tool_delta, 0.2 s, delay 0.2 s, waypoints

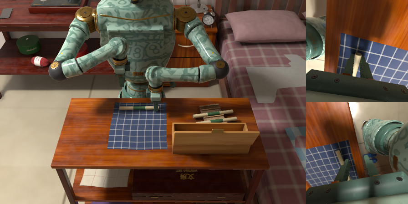R -167 969 1156, 0 100 1, 2 -1 100, 40. L 0 1069 1073, 0 100 0, -1 0 -100, 17. Base. Camera 1090, -1 69 72, 100 1 0

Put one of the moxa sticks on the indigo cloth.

R500500500500500500500 L500499507499500501492 B500500500
